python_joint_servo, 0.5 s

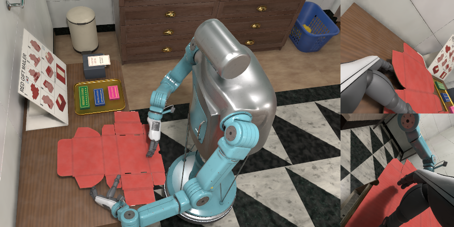R joints 27 16 -50 128 27 -82 -23, 357 16 24, 27 -1 -96, 14 99 3, 96, tips 15 -12 123, 21 105 124, 4 106 125. L joints 34 15 6 68 79 -75 23, 573 175 44, -14 -98 -14, -92 8 37, 96, tips 15 12 123, 21 -106 124, 4 -106 126. Torso joints 260. Base. Camera 534 763 1234, -20 -59 -78, -97 22 8
right.servo_j([0.468, 0.284, -0.878, 2.227, 0.472, -1.429, -0.397])
right.gripper.move(0.096)
right.move_thumb(0.015, -0.012, 0.123)
right.move_index(0.021, 0.105, 0.124)
right.move_middle(0.004, 0.106, 0.125)
left.servo_j([0.590, 0.258, 0.100, 1.187, 1.386, -1.312, 0.404])
left.gripper.move(0.096)
left.move_thumb(0.015, 0.012, 0.123)
left.move_index(0.021, -0.106, 0.124)
left.move_middle(0.004, -0.106, 0.126)
torso.move(0.260)
base.move(0.000, 0.000, 0.000)

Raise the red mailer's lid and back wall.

right.servo_j([0.518, 0.292, -0.960, 2.187, 0.311, -1.231, -0.540])
right.move_index(0.021, 0.106, 0.124)
right.move_middle(0.004, 0.106, 0.126)
left.servo_j([0.590, 0.256, 0.099, 1.187, 1.386, -1.310, 0.404])
